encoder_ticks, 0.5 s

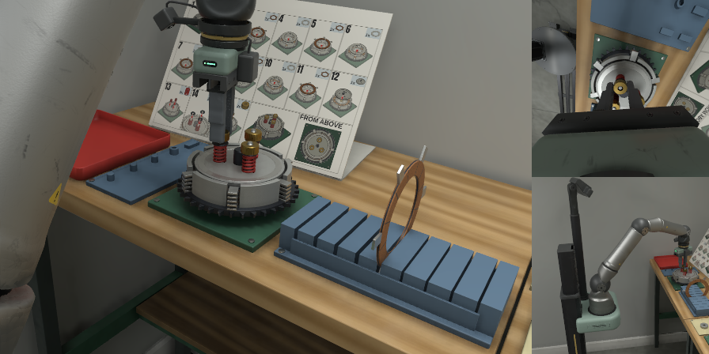R joints -4 33 25 81 -15 69 -79, 580 203 110, 0 0 -100, 94 34 0, 24. Torso joints 441. Camera 23 -224 372, 77 48 -43, 55 -83 7
2002,2429,2334,2973,1882,2827,1150,24,441

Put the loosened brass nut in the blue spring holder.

2098,2463,2492,2973,1781,2849,483,0,441
